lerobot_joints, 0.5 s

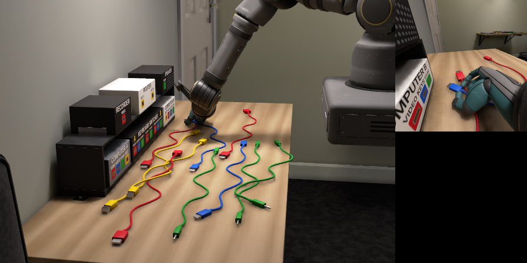R joints 34 75 18 83 64 -58 25, 526 -306 760, 62 -37 -70, -51 -86 1, 3, tips 15 29 89, 15 54 90, 6 37 54. Torso joints 579. Base. Camera 239 1168 1165, 17 -95 -28, -98 -18 -1
{"j1.pos": 34.1, "j2.pos": 74.5, "j3.pos": 18.2, "j4.pos": 82.6, "j5.pos": 63.8, "j6.pos": -57.7, "j7.pos": 24.6, "grip.pos": 4, "thumb_x.pos": 14.8, "thumb_y.pos": 29.4, "thumb_z.pos": 89.4, "index_x.pos": 15.2, "index_y.pos": 54.1, "index_z.pos": 90.3, "middle_x.pos": 5.6, "middle_y.pos": 36.6, "middle_z.pos": 54.0, "t1.pos": 578.7, "forward.pos": 0.0, "left.pos": 0.0, "turn_left.pos": 0.0}

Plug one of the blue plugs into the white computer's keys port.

{"j1.pos": 34.0, "j2.pos": 74.7, "j3.pos": 18.3, "j4.pos": 82.5, "j5.pos": 63.8, "j6.pos": -57.6, "j7.pos": 24.8, "grip.pos": 5, "thumb_x.pos": 14.7, "thumb_y.pos": 24.6, "thumb_z.pos": 89.3, "index_x.pos": 15.1, "index_y.pos": 55.2, "index_z.pos": 90.3, "middle_x.pos": 5.6, "middle_y.pos": 36.4, "middle_z.pos": 59.3, "t1.pos": 578.6, "forward.pos": 0.0, "left.pos": 0.1, "turn_left.pos": 0.0}
